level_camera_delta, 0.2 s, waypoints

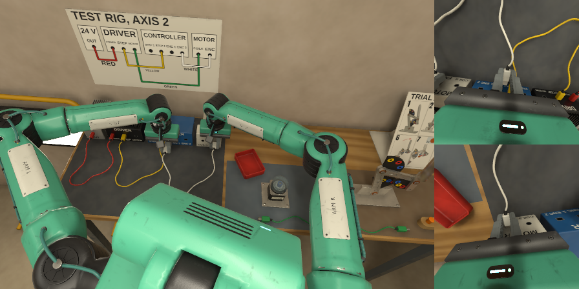R 25 818 639, 0 100 0, -100 0 5, 15. L -157 792 594, 0 100 0, -100 0 6, 15. Base. Camera 863, 3 79 62, 100 -4 0

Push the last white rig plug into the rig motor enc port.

R502500508500501500485 L500500500500500500485 B500499500
